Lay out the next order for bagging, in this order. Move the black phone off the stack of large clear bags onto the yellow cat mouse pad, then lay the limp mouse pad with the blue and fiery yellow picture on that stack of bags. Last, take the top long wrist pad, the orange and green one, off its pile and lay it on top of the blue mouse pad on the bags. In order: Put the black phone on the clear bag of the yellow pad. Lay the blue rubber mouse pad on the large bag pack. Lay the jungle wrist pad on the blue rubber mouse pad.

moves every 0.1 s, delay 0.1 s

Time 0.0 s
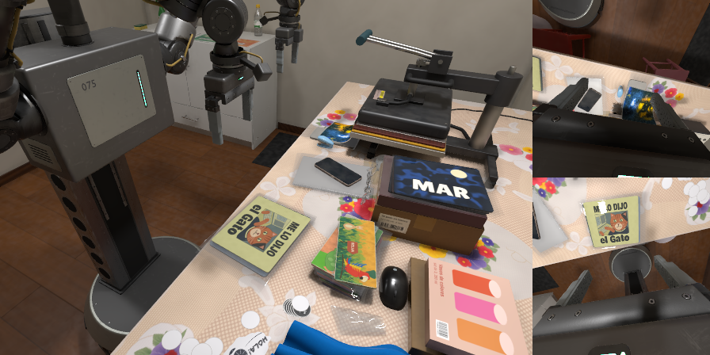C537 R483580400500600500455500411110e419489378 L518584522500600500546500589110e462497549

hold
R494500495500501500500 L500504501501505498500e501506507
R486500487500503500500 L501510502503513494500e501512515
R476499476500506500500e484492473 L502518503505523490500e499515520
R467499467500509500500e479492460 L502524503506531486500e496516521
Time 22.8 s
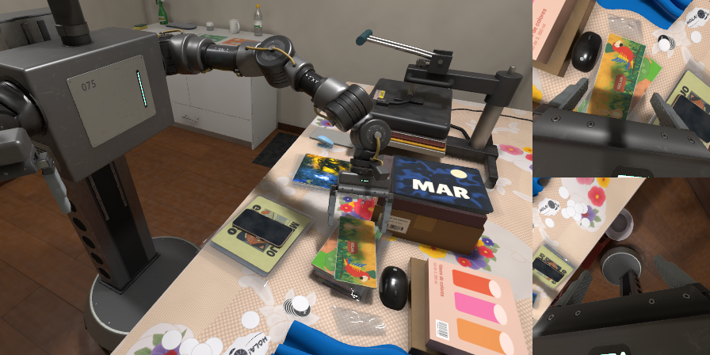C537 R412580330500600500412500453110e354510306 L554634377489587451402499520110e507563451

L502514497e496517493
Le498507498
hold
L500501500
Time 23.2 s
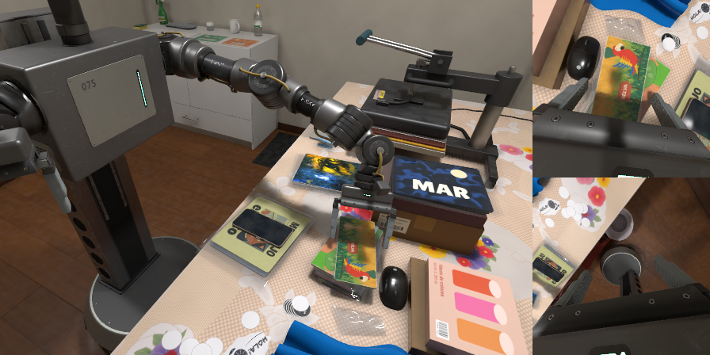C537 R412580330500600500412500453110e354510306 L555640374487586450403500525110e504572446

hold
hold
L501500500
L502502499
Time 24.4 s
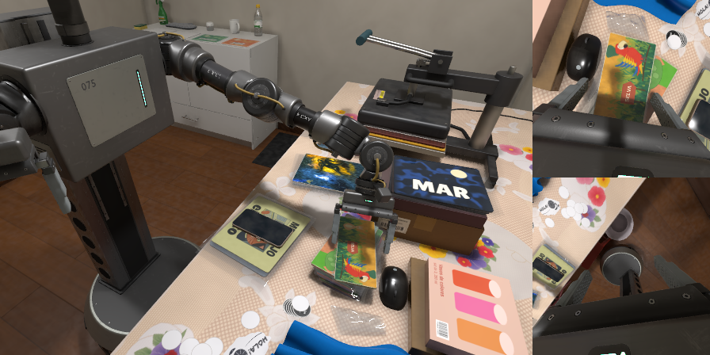C537 R412580330500600500412500453110e354510306 L556644373487586451403500526110e500581443

L500504500e501500503
L499502500
L500500500e499502499
Le498503498
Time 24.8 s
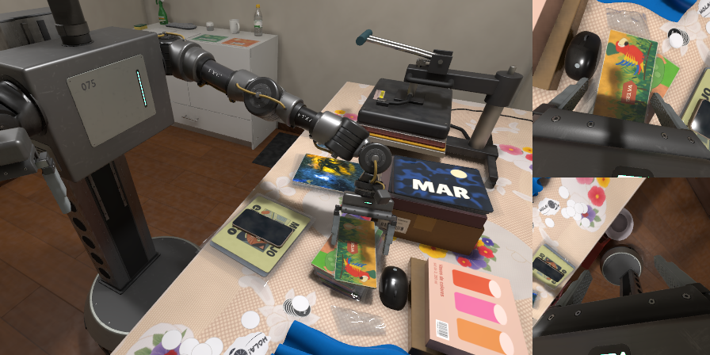C537 R412580330500600500412500453110e354510306 L556645373487586450403500525110e501581444

hold
hold
hold
hold
L500500499500500500490
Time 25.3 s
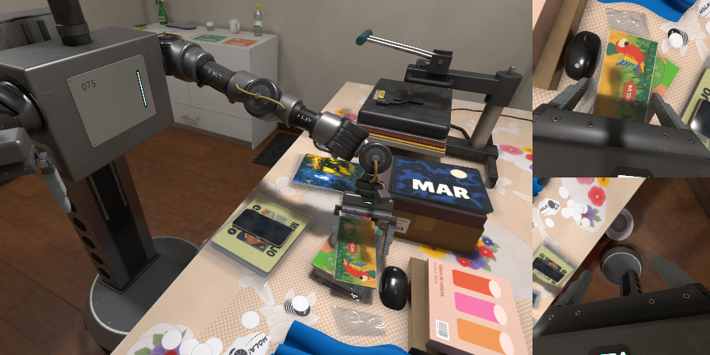C537 R412580330500600500412500453110e354510306 L556645373487586451403500525110e501582443

hold
hold
hold
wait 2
L499494500e501488499
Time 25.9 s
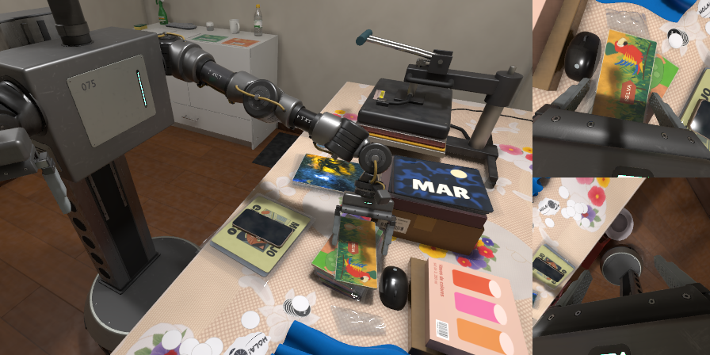C537 R412580330500600500412500453110e354510306 L556645373487586451403500526105e501582443

L497489500499499500500e505475502
L489489504499498500500
L477494509501498500500e523459530
L470495512501498500500e525470543
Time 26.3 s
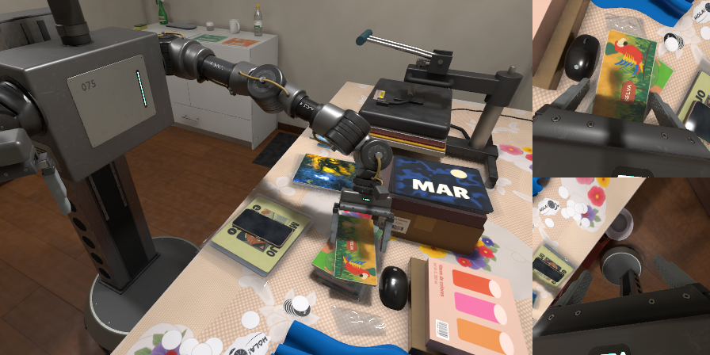C537 R412580330500600500412500453110e354511306 L553643373488585449403500523105e503574445

L465496515501498501500e524485549
L459497519501497501500e523495556
L455498524501496501500e522500559
Re500500500 L456499532500494500500e518502562
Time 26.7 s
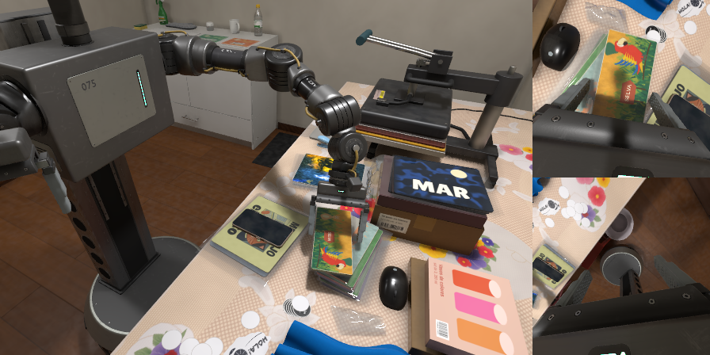C537 R412580330500600500412500453110e354510306 L540641379490586450402500520105e513566464

L464500537499490501500
L476500539499486501500
L486504540500482501500
L494503541500480501500
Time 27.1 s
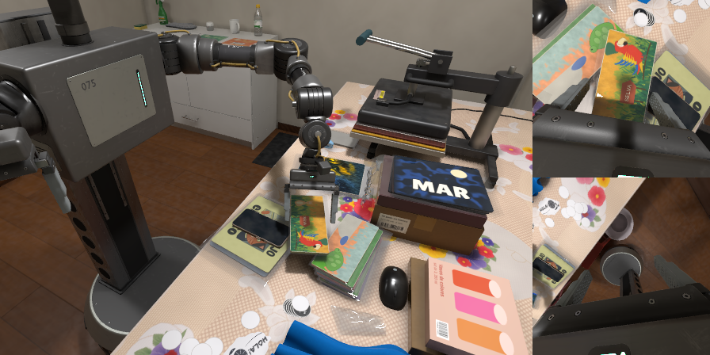C537 R412580330500600500412500453110e354510306 L528641393498586448400501505105e519567486

L499503544500480501500
L502503547500480501500
L504503548500480501500
L504503547500480500500
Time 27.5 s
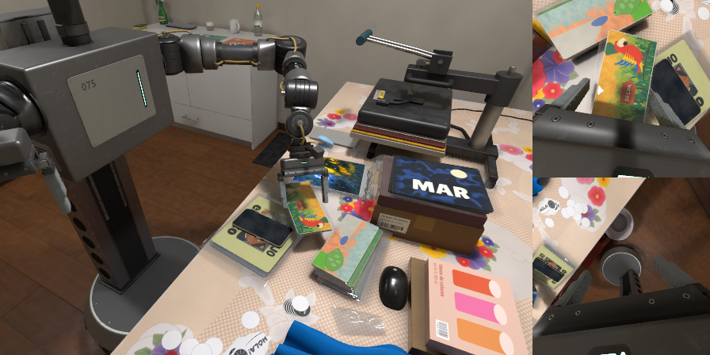C537 R412580330500600500412500453110e354511306 L527642411511586449402500478105e519569504

L506503546501480500500
L508503546501481500500
L512503544500480501500e492496531
L514503541500480500500e493496527
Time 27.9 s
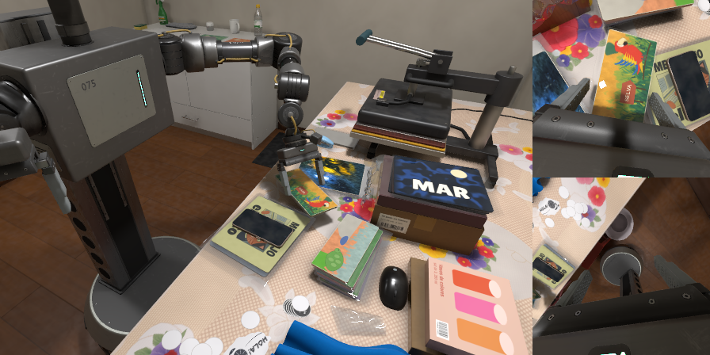C537 R412580330500600500412500453110e354511306 L530643429524586455412500453105e517570519

L517503537500480500500
L519504535501480500500
L521503534500480500500
L522503533500480500500
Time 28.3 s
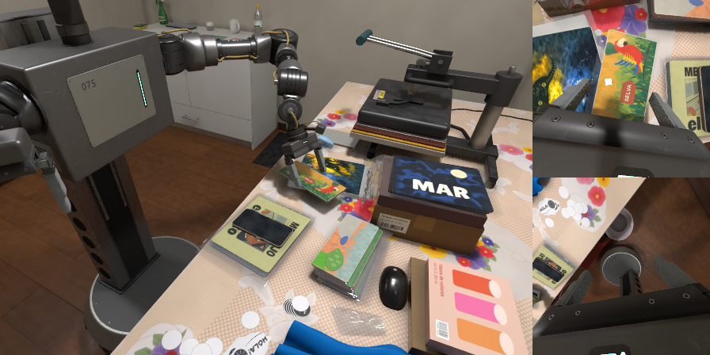C537 R412580330500600500412500453110e354510306 L537644443535586462428499431105e514569528

L524503533500480500500
L524503532501480500500
L524504531501480500500
L522507528500481500500
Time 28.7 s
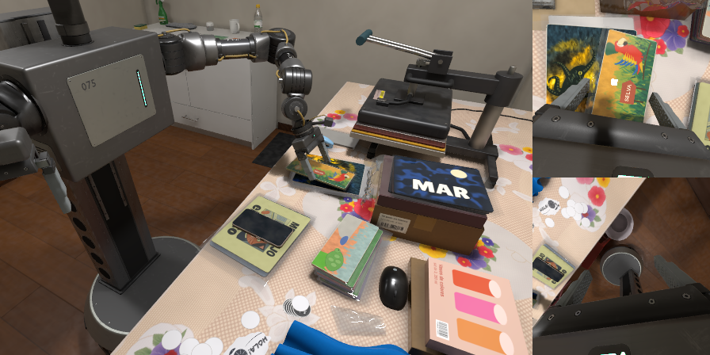C537 R412580330500600500412500453110e354510306 L546646456544586473448499414105e512569534

L520511523500484500500
L516515514500490500500e501503499
L511516505e501505496
L505512500
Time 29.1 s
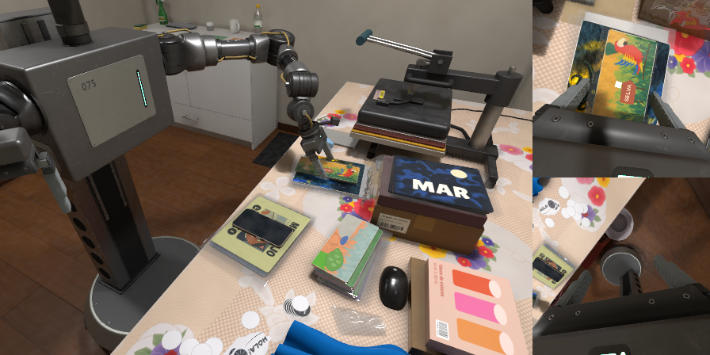C537 R412580330500600500412500453110e354511306 L553650464547586482465499406105e511571535

L501507500
L499503500
hold
hold
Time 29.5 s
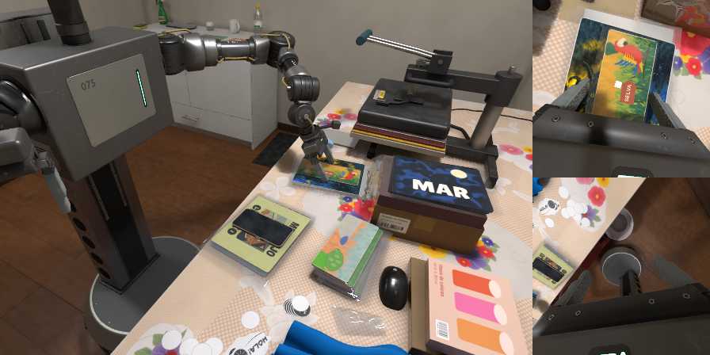C537 R411580330500600500412500453110e354510306 L554653463548586482465499406105e512572534

L500501500500500500510
hold
hold
hold
hold
